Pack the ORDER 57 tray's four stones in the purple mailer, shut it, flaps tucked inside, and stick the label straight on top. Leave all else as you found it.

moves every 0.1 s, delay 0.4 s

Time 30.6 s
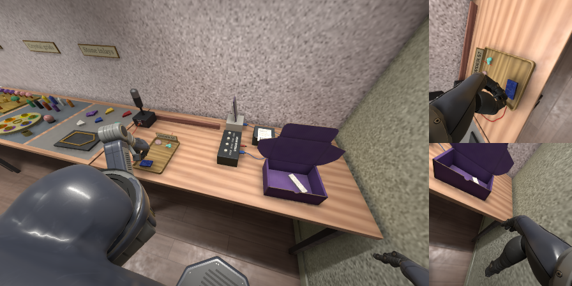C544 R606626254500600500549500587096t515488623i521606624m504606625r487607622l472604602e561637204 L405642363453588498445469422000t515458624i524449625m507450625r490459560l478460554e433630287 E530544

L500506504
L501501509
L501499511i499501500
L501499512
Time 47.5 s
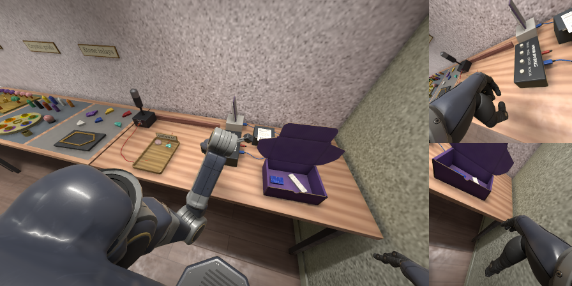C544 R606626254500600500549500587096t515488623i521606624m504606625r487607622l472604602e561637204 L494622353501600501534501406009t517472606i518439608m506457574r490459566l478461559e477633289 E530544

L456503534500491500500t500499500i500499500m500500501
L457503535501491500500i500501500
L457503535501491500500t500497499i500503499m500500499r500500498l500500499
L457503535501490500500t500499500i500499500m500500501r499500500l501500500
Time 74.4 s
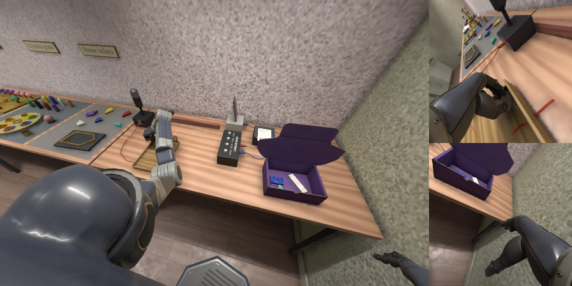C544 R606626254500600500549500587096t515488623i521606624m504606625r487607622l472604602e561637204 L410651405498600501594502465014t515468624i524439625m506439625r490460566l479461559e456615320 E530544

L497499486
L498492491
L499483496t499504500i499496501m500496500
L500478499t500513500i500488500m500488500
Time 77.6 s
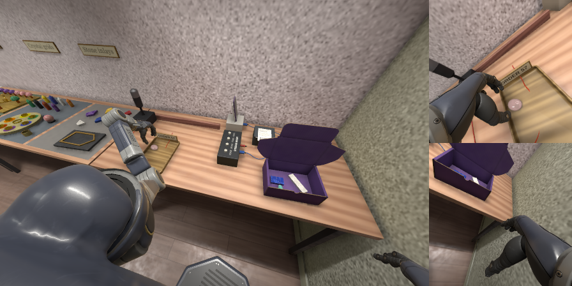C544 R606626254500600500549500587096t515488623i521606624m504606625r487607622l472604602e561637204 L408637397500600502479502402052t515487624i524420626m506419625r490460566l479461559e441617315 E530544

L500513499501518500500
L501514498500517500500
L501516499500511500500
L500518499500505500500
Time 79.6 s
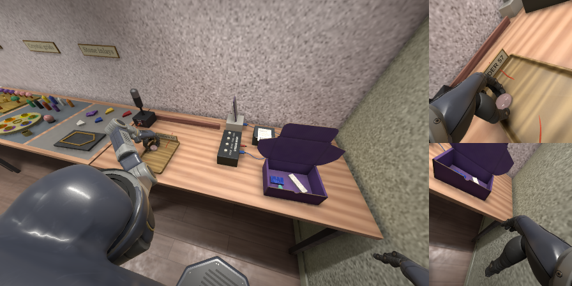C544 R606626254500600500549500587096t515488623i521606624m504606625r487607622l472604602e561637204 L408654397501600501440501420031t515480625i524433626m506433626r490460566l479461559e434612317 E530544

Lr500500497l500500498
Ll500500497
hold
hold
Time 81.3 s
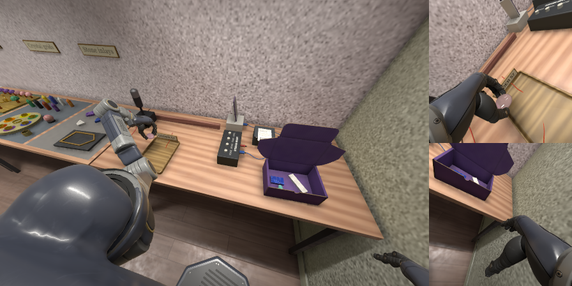C544 R606626254500600500549500587096t515488623i521606624m504606625r487607622l472604602e561637204 L415626394501600502442502418029t515479625i524435626m506435625r490459562l478460556e438612319 E530544

L550500477499496500500
L551499477500496499500
L551499476500495499500
L550500477500495500500t500496499i500503499m500502499r500500499
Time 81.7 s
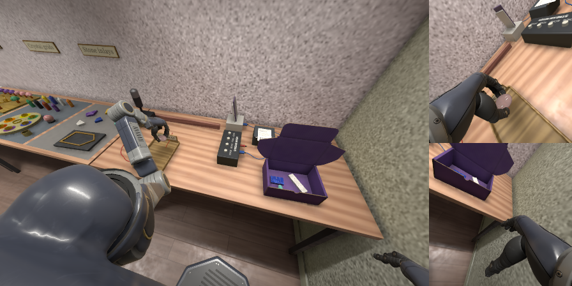C544 R606626254500600500549500587096t515488623i521606624m504606625r487607622l472604602e561637204 L437626385501600502447502415029t515479625i524435626m506435625r490459562l478460556e450623310 E530544

L550501477500496500500
L550500478500496500500t499497500i500504500m500504500r500501504l501501504
L550500478499496500500
L550500479499496499500t500497501i500503501m500503501
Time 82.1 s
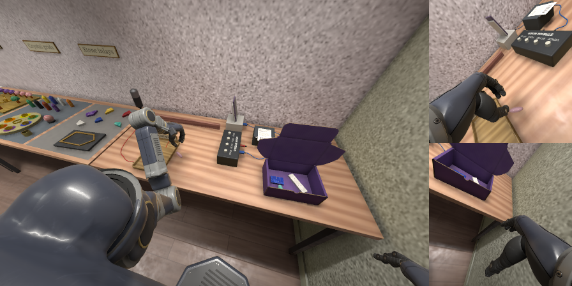C544 R606626254500600500549500587096t515488623i521606624m504606625r487607622l472604602e561637204 L459626375501600502454502411021t516473624i523438625m506436625r490459562l478460556e459630300 E530544

L551500479500496499500t500497500i500504500m500504500l500500501
L548500481500496500500t500496500i500505500m500505500
L529499489t500495500i500506500m500505500
Lm500505500
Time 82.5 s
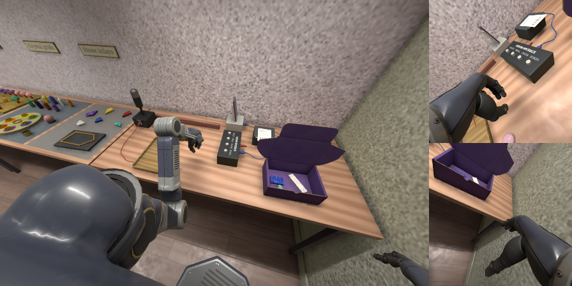C544 R606626254500600500549500587096t515488623i521606624m504606625r487607622l472604602e561637204 L482626366500600502459502409014t515470624i523442625m506440625r490460565l479461559e465634293 E530544

L499500500500500499500t500496500m500505500
Lt500496500
Lt500495500
Lt499500500i500496500m500495500
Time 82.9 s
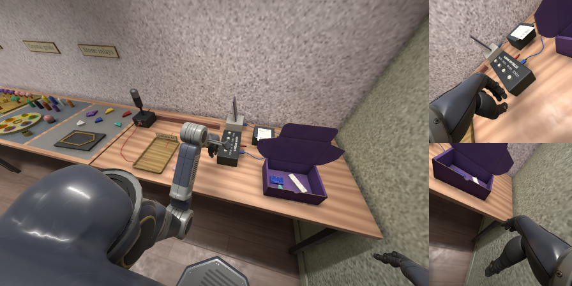C544 R606626254500600500549500587096t515488623i521606624m504606625r487607622l472604602e561637204 L498626360500600502464502407004t515465624i524447626m506445625r490460566l479461560e467634291 E530544

L489500499500499500500t500510500i500486500m500486500
L476500500500498500500t500519500i501480500m500481500
L463500500500498500500t500523500i500476500m500477500
L453500501500497500500i500483500
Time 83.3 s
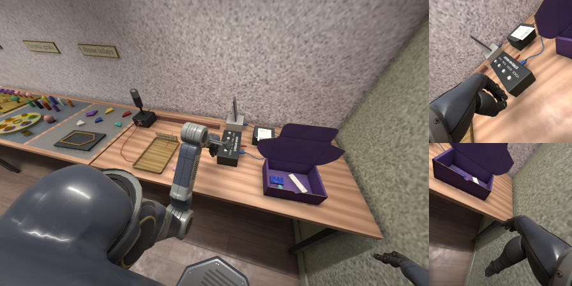C544 R606626254500600500549500587096t515488623i521606624m504606625r487607622l472604602e561637204 L498626360501600502464502407000t515461624i523449626m506449625r490460566l479461560e468634291 E530544

L448500501500496500500
L446500501500496500500t500503500
L446501501500497500500
L446501501500497500500
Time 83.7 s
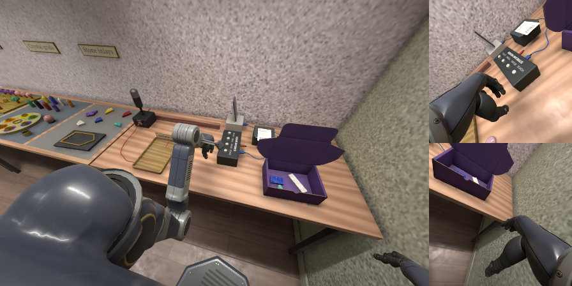C544 R606626254500600500549500587096t515488623i521606624m504606625r487607622l472604602e561637204 L486626360501600502466502406039t515480625i524426626m507426625r490460566l479461560e464635289 E530544

L453507500500497501500
L464516500500497501500
L479522500
L492522499
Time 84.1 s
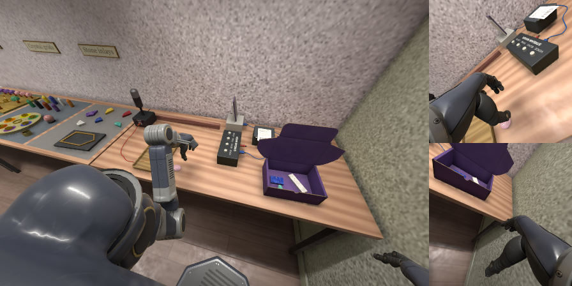C544 R606626254500600500549500587096t515488623i521606624m504606625r487607622l472604602e561637204 L462627361501600502471502404050t515486624i524421626m507421625r490460566l479461560e461635289 E530544

L499515499
L501506499
hold
hold
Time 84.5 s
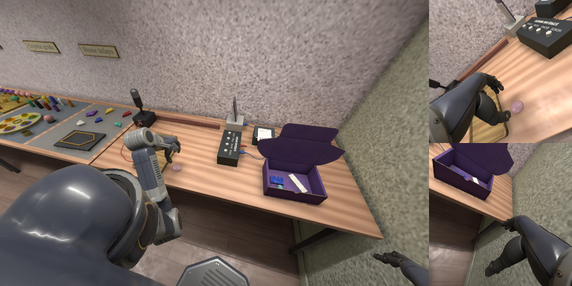C544 R606626254500600500549500587096t515488623i521606624m504606625r487607622l472604602e561637204 L449634361501600502474502403050t515486624i524421626m507421625r490460566l479461560e460637284 E530544

L499509500500499500500
L498520500500498500500
L498526500500497500500
L499526500500497500500
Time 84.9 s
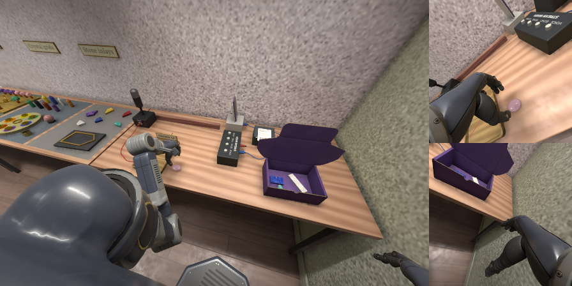C544 R606626254500600500549500587096t515488623i521606624m504606625r487607622l472604602e561637204 L449637361500600502474502403050t515486624i524421626m507421625r490460566l479461560e460637283 E530544

L500524499
L500520499
L499515499
L499511499
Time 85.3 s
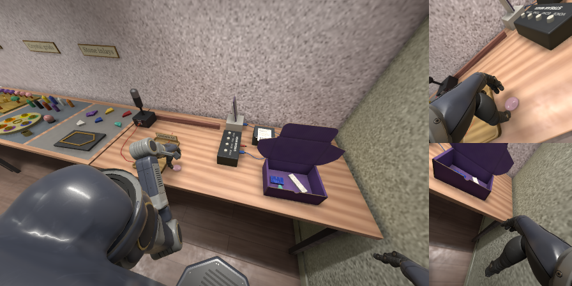C544 R606626254500600500549500587096t515488623i521606624m504606625r487607622l472604602e561637204 L449646362500600501478501403050t515486624i524421626m507421625r490460566l479461560e461638276 E530544

L499506500
L500502499
hold
hold
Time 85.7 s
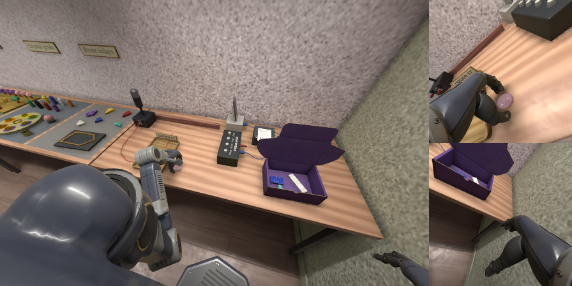C544 R606626254500600500549500587096t515488623i521606624m504606625r487607622l472604602e561637204 L449654362500600501478501402050t515486624i524421626m507421625r490460566l479461560e461639271 E530544

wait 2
L499500500
hold
L499500500
hold
Lt500499500
hold
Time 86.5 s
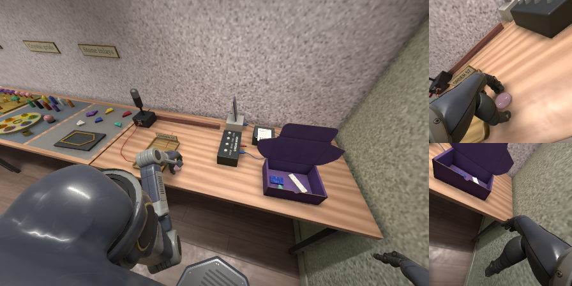C544 R606626254500600500549500587096t515488623i521606624m504606625r487607622l472604602e561637204 L449655362500600501478501402050t515486625i524421626m507421625r490460566l479461560e461639271 E530544

Lt500494500i500505500m500505500
hold
Li500506500m500505500
Lt500495500i500506500m500505500
Lt500495500i500506500m500505500
Li500506500m500505500
Lt500495500i500506500m500505500
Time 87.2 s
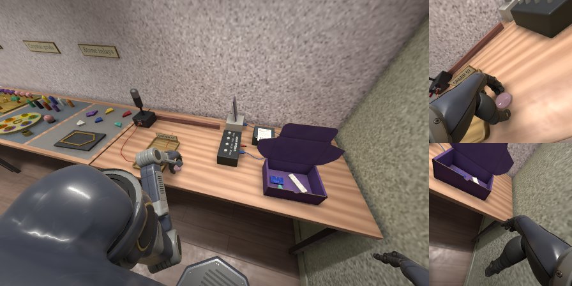C544 R606626254500600500549500587096t515488623i521606624m504606625r487607622l472604602e561637204 L449655362500600501478501402042t515482625i524426626m506426625r490460566l479461560e461639271 E530544

Lt500494500i500506500m500505500
Lt500497499i500502499m500505500
Lt500499499i500501499m500505500
Lt500493499i500504499m500501499r500500499l500500499
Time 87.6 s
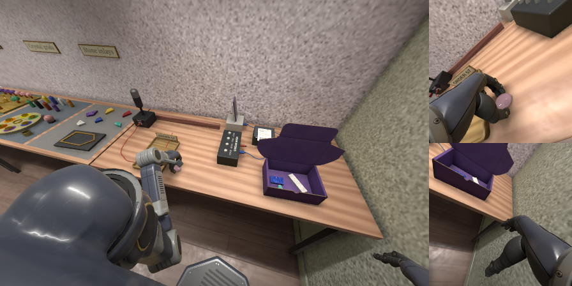C544 R606626254500600500549500587096t515488623i521606624m504606625r487607622l472604602e561637204 L449655362500600501478501402032t515479625i524433626m506432625r490460566l479461560e461639271 E530544

Lr500499498l500500498
Lr500500497l500500497
Lr500500497
hold
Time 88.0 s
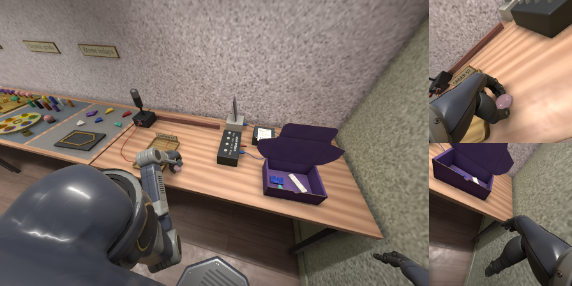C544 R606626254500600500549500587096t515488623i521606624m504606625r487607622l472604602e561637204 L449655362500600501478501402030t515480625i524434625m507435626r490460566l479461560e461639271 E530544

hold
L500493499
L503486499
L511482497t501494499i499504499m500502500r500499499l501499499
L521482493
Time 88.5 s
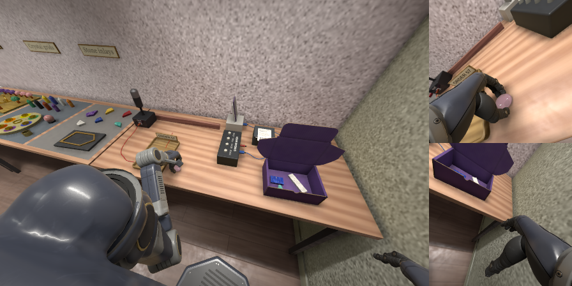C544 R606626254500600500549500587096t515488623i521606624m504606625r487607622l472604602e561637204 L449655362500600501478501402029t515479625i524435626m507434625r490460562l478461557e461639271 E530544

L535487490501499500500m500502500
L546494489t500497500i500503500m500504500r500501505l500501504
L551497488500499500500i500503501
L551497488499498499500t500497501i500503501m500504501
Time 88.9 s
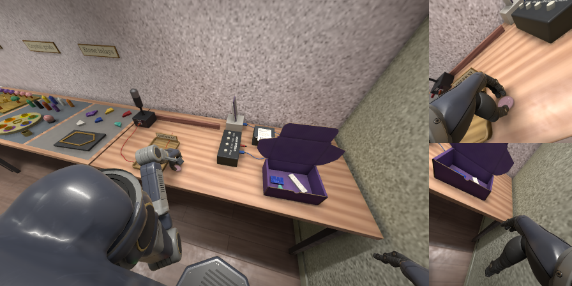C544 R606626254500600500549500587096t515488623i521606624m504606625r487607622l472604602e561637204 L452650361500600501478501402020t515472624i524439625m507435625r490459562l479460556e461638272 E530544

L551497488500498499500t500497500i500504500m500504500
L547498488t500496500i500506500m500505500
L527499493t499495500i500506500m500505500
L507499498i500505500m500505500
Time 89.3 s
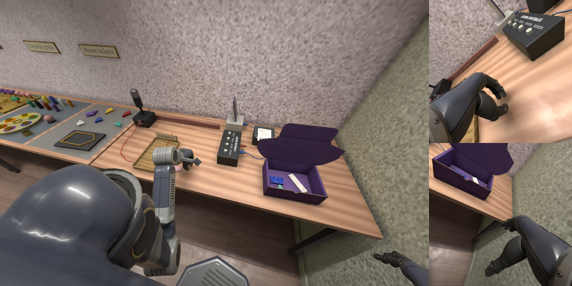C544 R606626254500600500549500587096t515488623i521606624m504606625r487607622l472604602e561637204 L472647357500600502480502402014t515469624i524441625m507439625r490460566l479461559e461639267 E530544

Lt500496500m500505500
Lt500501500i500496500m500495500
L489499502t500510500i500484500m500485500
L477497504500501500500t500519500i501479501m500478500
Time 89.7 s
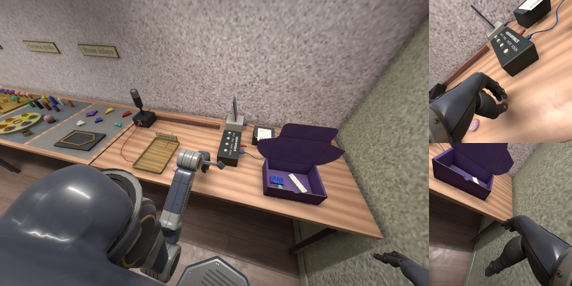C544 R606626254500600500549500587096t515488623i521606624m504606625r487607622l472604602e561637204 L488646353500600502482502402004t515465624i524447626m507445625r490460566l479461560e460639266 E530544

L471496505t500520500i500480500m500479500
L470497505500501500500i500485499
L469497506500501500500
L469496506500501500500
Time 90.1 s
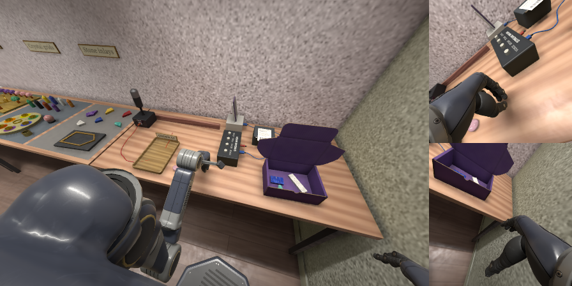C544 R606626254500600500549500587096t515488623i521606624m504606625r487607622l472604602e561637204 L485646354500600502481502402015t515468625i524440626m507438625r490460566l479461560e460639267 E530544

L470496506500501500500
L470497505500501500500
L470496506500501500500
L470496505500502500500
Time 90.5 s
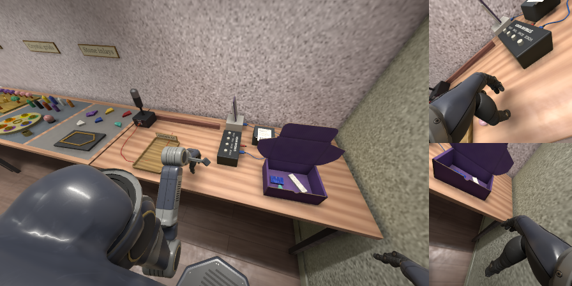C544 R606626254500600500549500587096t515488623i521606624m504606625r487607622l472604602e561637204 L472644356501600502480502402049t515485624i524422625m507421625r490460566l479461560e461639269 E530544

L470496505
L472497505
L483498503
L494499501
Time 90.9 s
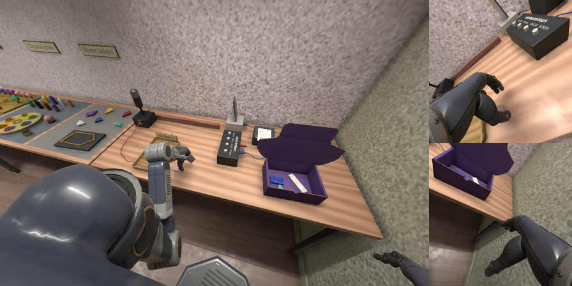C544 R606626254500600500549500587096t515488623i521606624m504606625r487607622l472604602e561637204 L459643359501600502478502403050t515486624i524421625m507420625r490460566l479461560e461638274 E530544

hold
L500499499
L500500499500501500500
L499510499500506500500
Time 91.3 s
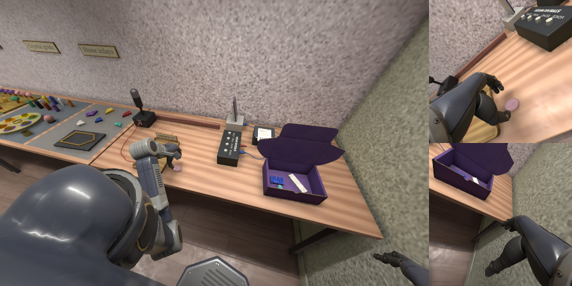C544 R606626254500600500549500587096t515488623i521606624m504606625r487607622l472604602e561637204 L450642361501600502477502403050t515486624i524421625m507420625r490460566l479461560e461638278 E530544

L498520499500510500500
L498524499500509500500
L499523500
L500519499
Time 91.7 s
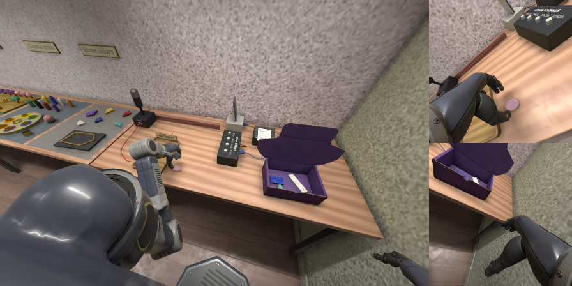C544 R606626254500600500549500587096t515488623i521606624m504606625r487607622l472604602e561637204 L449644361501600502473502404050t515486624i524421625m507420625r490460566l479461560e460638278 E530544

L500514499
L500508499
hold
hold
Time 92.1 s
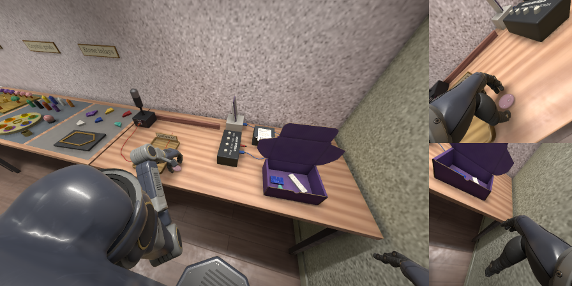C544 R606626254500600500549500587096t515488623i521606624m504606625r487607622l472604602e561637204 L449654361501600501466502406050t515486624i524421625m507420625r490460566l479461560e461638274 E530544

hold
L500501500
L500500502t500495500i500504500m500504500
Lt500494500i500505500m500505500
Lm500505500
